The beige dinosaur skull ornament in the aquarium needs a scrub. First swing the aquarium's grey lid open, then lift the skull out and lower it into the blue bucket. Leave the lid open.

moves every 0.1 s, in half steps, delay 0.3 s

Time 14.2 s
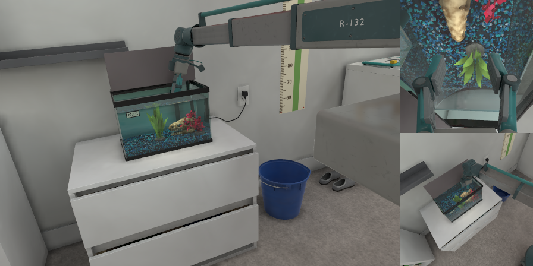C522 R465566528471596500526508404054e495511507

R495524503
R498512502
hold
hold
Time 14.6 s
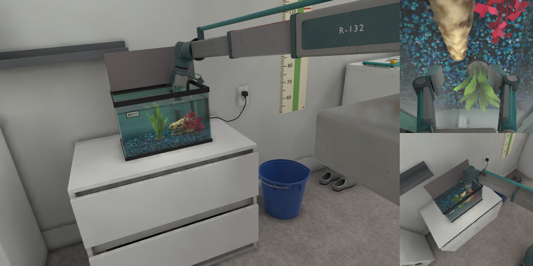C522 R463577529471596500525507404054e493521509

hold
R498510502500498502500
R495524505501496504497
R491542509501492508500
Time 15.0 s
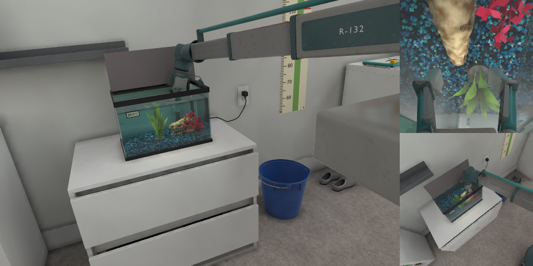C522 R462579529471596500525508404054e493523509

R488554512501490508500
R486560512501490508500
R486562510501492508500
R491562507
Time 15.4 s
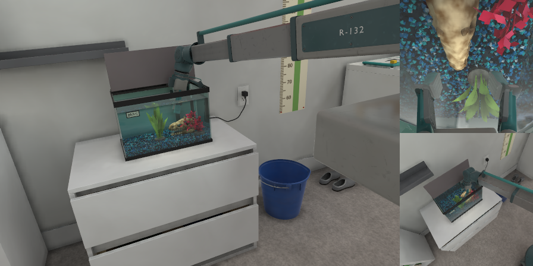C522 R462582530469595500527508404054e493525509

R493558507499496504500
R495552505
R497544504
R498532502
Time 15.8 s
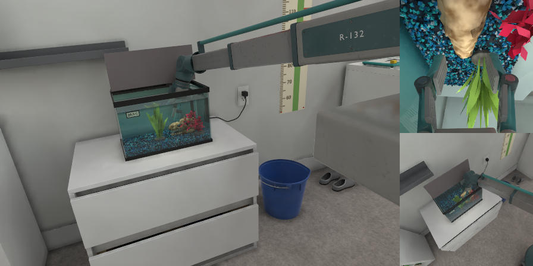C522 R460591532465594499531510405051e493534512

R498522500
hold
R500508500
hold
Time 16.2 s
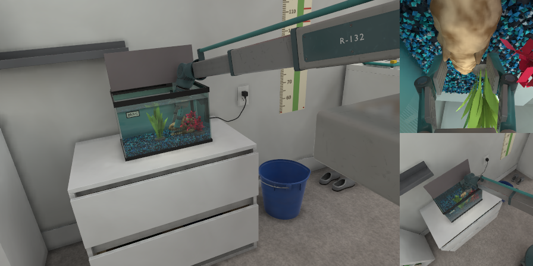C522 R459598532465594498532510406051e493541513

R500502500500500500469
hold
hold
hold
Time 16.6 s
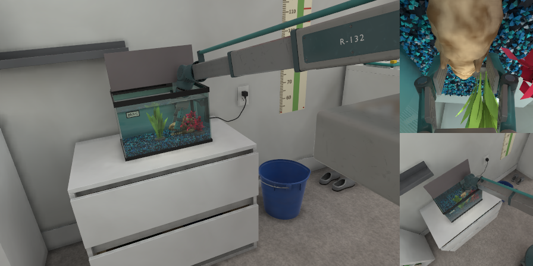C522 R459600532465594498532510406051e493542513

R500502500
hold
hold
hold
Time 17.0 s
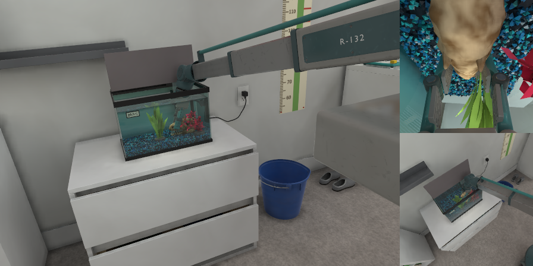C522 R459600532465594498532510406036e492542513

hold
hold
R500494500
R502482500
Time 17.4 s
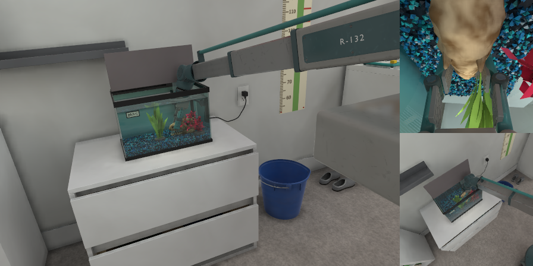C522 R459600532465594498532510406035e493542513

R502458500
R504434499
R507410497
R507392493
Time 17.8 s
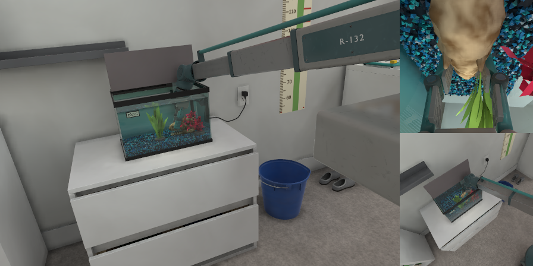C522 R459600532465594498532510406035e493541513

R510378489
R510368487
R510360485
R510356485
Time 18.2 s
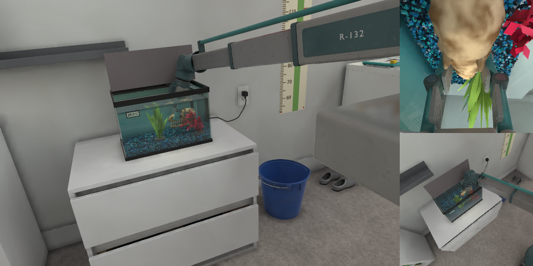C522 R460588532465594498532510406035e494531512

R508366485
R506386487
R503416490
R503440494
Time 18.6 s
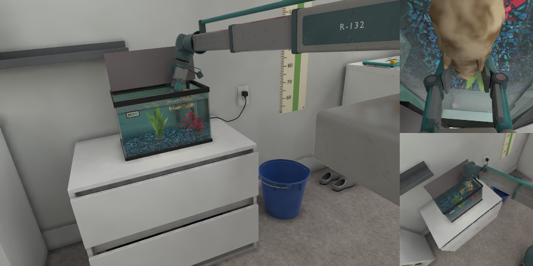C522 R462567530465594498532510406035e495512510

R503458496
R503468496
R501474496
R501476496
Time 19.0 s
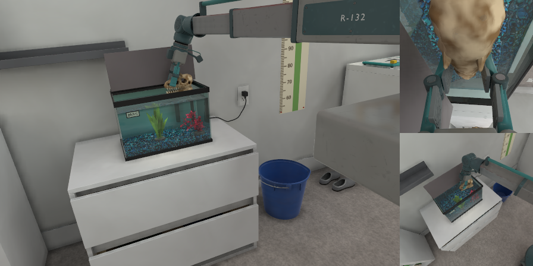C522 R462551528465594498532510406035e496499508

R500476498
R500476498
R500474498
R500476498
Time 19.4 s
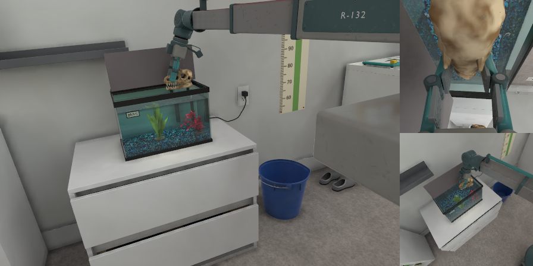C522 R463547528465593498532510406035e496495508

R502476498
R503476496
R503476496
R501474496
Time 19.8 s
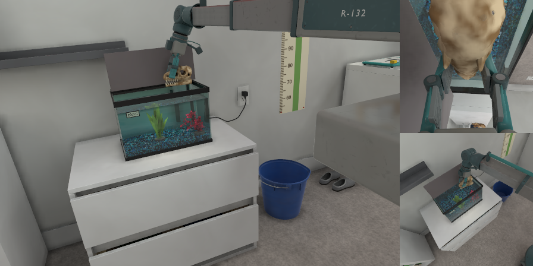C522 R463544527465593498532510406035e496492508

R500474498
R500474498
R500476498
R502476498
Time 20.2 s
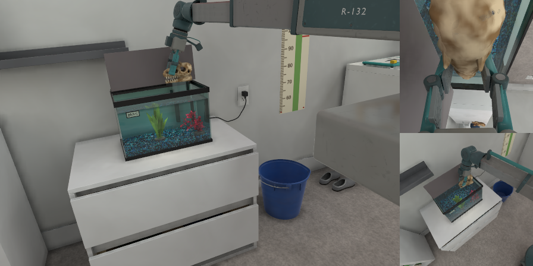C522 R463540527465593498532510406035e497489507

R502478498
R502480498
R500486498
hold
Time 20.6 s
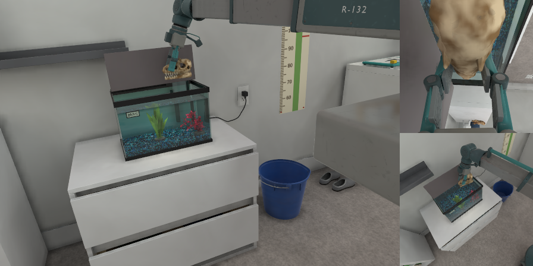C522 R463536527465593498532510406035e497485507

hold
hold
hold
R514498504
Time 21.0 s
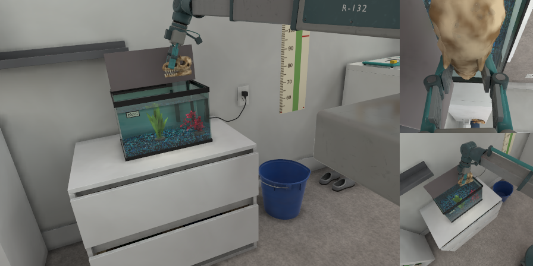C522 R463534526465593498532510406035e497483507

R529498510
R559498523500498500500
R588498533
R615498545500496500500
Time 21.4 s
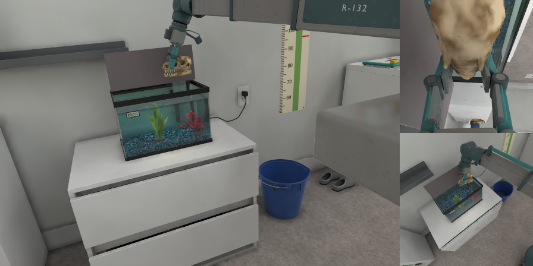C522 R463534526465593498532510406035e497483507

R630498549500494500500
R640500552500494500500
R642500553500492498500
R644500555500490498500
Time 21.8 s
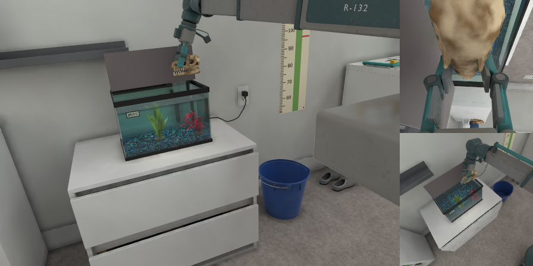C522 R474534531464593497533510406035e507483510

R642498555500486498500
R644498555500484500500
R644500553500482500500
R644506553500480500500
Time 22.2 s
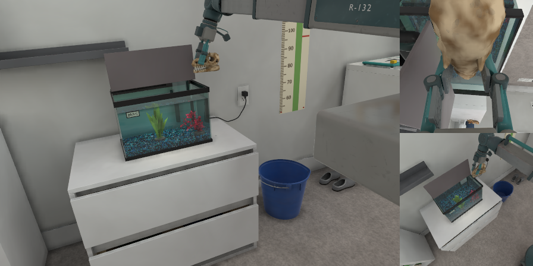C522 R493534538464593496536510407035e526483518

R640518552500478498500
R634538550500478498500
R627558546500480498500
R617580543500482498500
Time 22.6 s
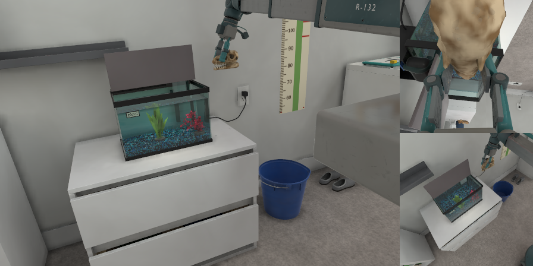C522 R516534546465593493544510411035e546483527

R609596540500482500500
R600606539502484500500
R594616536502486500500
R586620533502488498500
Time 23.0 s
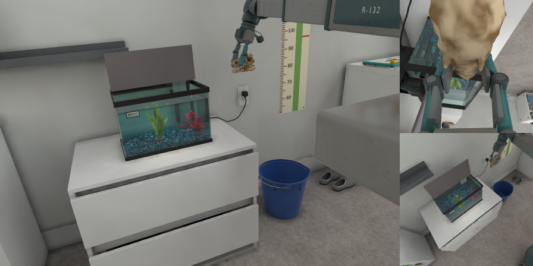C522 R536540554466593489554510416035e563490536

R583624530500490498500
R577628527500490498500
R573630527500490498500
R569632526500490498500
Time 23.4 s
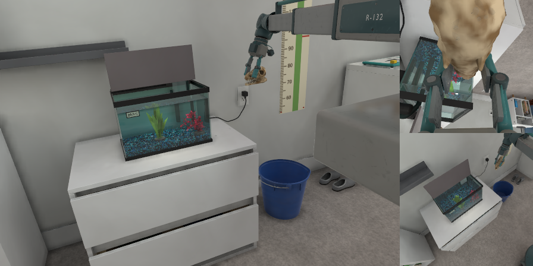C522 R553559560466593486561511421035e575505543

R567634526500490498500
R565634524500492500500
R563636523500492500500
R562638521500492500500
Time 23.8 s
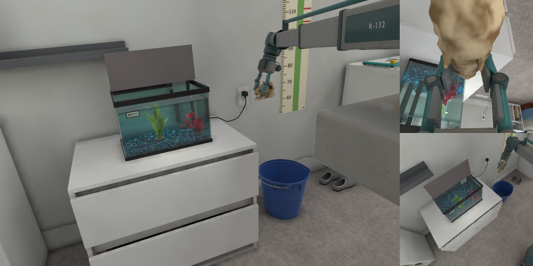C522 R565579564468593484565510425035e585523548

R557638522502492498500
R556640520502492498500
R554640520502494498500
R550642517500494500500
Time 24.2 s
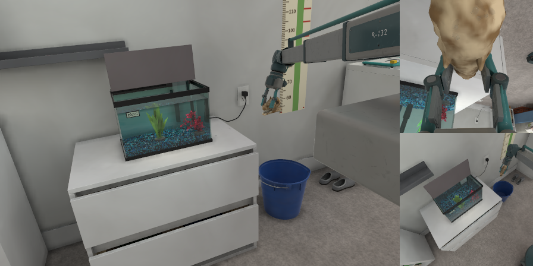C522 R574597568468593483568510428035e594543553

R544642516500494500500
R542644516500494500500
R538642514500494498500
R531630510
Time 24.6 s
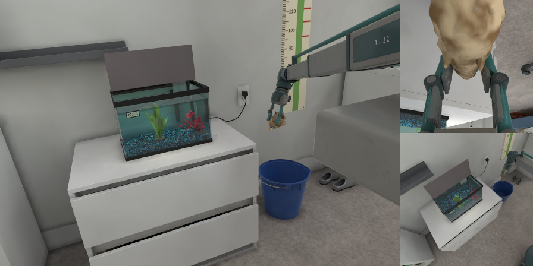C522 R583622571469593482571510431035e601562557

R523614507502496498500
R516586504
R512560504
R506534503500498500500
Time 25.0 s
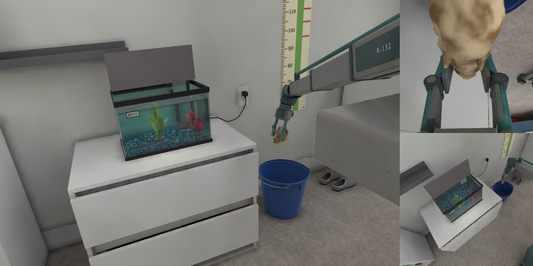C522 R589642573470593481573510433035e606582561

hold
hold
hold
hold
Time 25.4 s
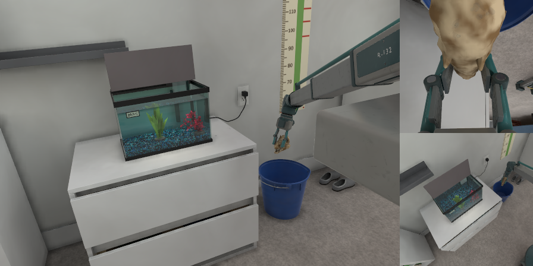C522 R591655574470594481574510434035e607593562

R500500500
R500504500e500506498
R500512500e502514498
R500522500e500524498
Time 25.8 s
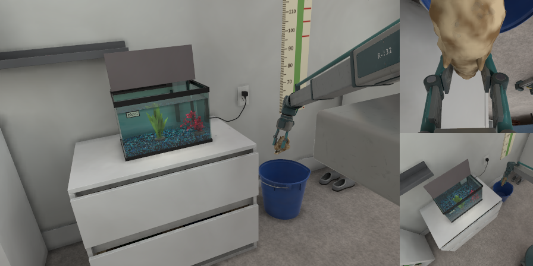C522 R591657574470593480575510434035e607594562

R500532500e500534498
R500540500e500542498
R502550500e502550500
R502558500e500560498
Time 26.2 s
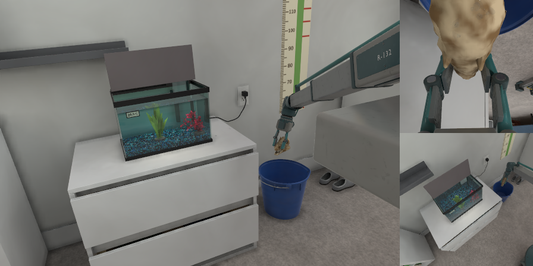C522 R591658574470593480575510434035e607596562

R502568500e502566500
R500566500e502566500
R500564500e498566498
R500560500e500560500
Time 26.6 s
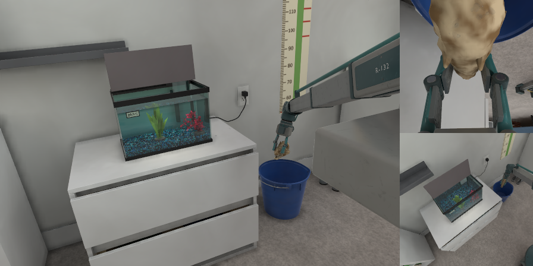C522 R591666574470593480575510434035e607603562

R500560500e498562498
R500556500e500558498
R500556500e498558498
R500554500e500556498
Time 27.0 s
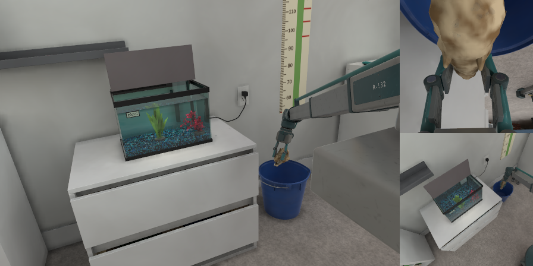C522 R591675574470593480575510434035e608613562

R500554500e500554500
R500556500e500558498
R500558500e500560498
R500558500e500560498
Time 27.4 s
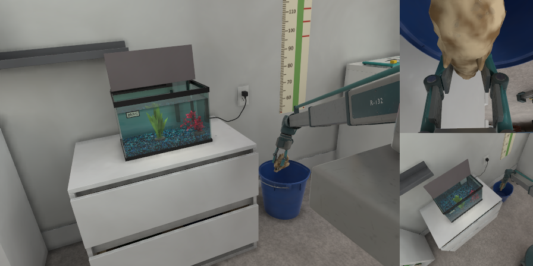C522 R591685574470593480575510434035e607622562

R500560500e502560500
R500558500e500560498
R500556500e500558498
R500558500e502558500
